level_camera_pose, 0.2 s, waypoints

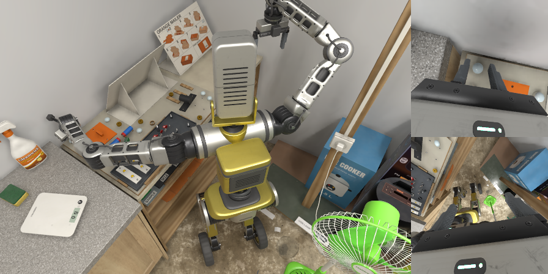R 223 650 966, 0 100 0, 96 0 27, 110. L -753 1020 850, -47 82 32, 56 0 83, 42. Base. Camera 1088, -4 78 62, 100 6 0
R556662492500600500596500527110 L312755463453582532556500583042 B500500500

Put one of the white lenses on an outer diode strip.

L312760463453582533556499583042
